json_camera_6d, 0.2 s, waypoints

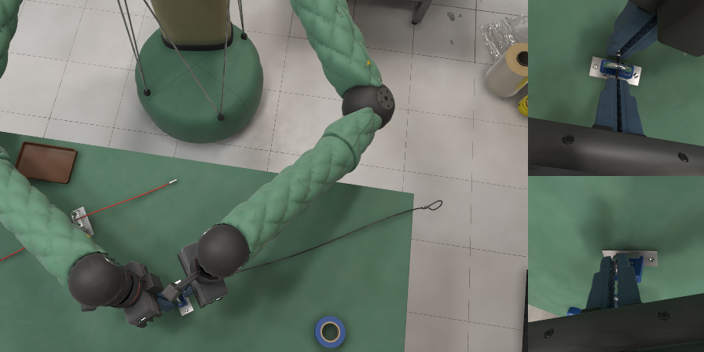R -199 260 956, 39 41 82, -42 -72 56, 6. L -154 230 949, -40 50 77, -45 -84 31, 1. Camera 1034, 1 -30 -96
{"right": {"position": [-0.199, 0.260, 0.956], "rotation": [-0.819, 0.564, 0.110, -0.417, -0.715, 0.561], "gripper": 0.006}, "left": {"position": [-0.154, 0.230, 0.949], "rotation": [-0.799, 0.218, -0.561, -0.446, -0.840, 0.309], "gripper": 0.001}}

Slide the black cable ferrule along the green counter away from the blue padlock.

{"right": {"position": [-0.199, 0.260, 0.956], "rotation": [-0.819, 0.564, 0.111, -0.416, -0.715, 0.562], "gripper": 0.000}, "left": {"position": [-0.154, 0.230, 0.949], "rotation": [-0.799, 0.218, -0.560, -0.446, -0.840, 0.309], "gripper": 0.023}}
